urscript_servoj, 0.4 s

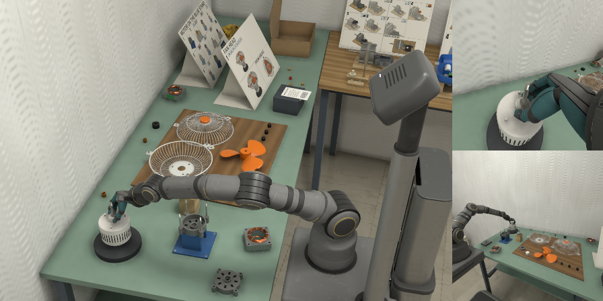R joints -29 57 -44 70 34 19 53, 720 10 129, 44 32 -84, 59 -81 0, 26, tips 12 17 104, 18 56 106, 4 56 106. Torso joints 534. Base. Camera 85 1170 1297, 19 -79 -59, -97 -23 -1
servoj([-0.5025, 1.0007, -0.7654, 1.2237, 0.5959, 0.3372, 0.9302])
rq_move(173)
set_thumb([0.012, 0.017, 0.104])
set_index([0.018, 0.056, 0.106])
set_middle([0.004, 0.056, 0.106])
set_torso([0.534])
set_base([0.000, 0.000, 0.0000])

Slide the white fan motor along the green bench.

rq_move(231)
set_thumb([0.013, 0.033, 0.101])
set_index([0.017, 0.044, 0.102])
set_middle([0.004, 0.048, 0.103])
